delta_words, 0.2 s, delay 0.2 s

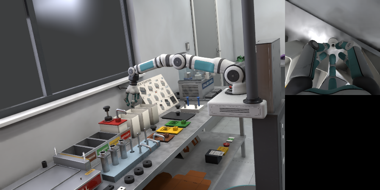R -150 485 1943, -22 97 2, 85 18 49, 20, tips 0 -26 147, 25 -8 147, 15 21 147, -1 1 129, -25 -8 147. Base. Camera 616, -3 21 98, 99 14 0

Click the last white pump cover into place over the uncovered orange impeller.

R open 14t500500500i500500500m500500500r487518515l500500500 B500500500
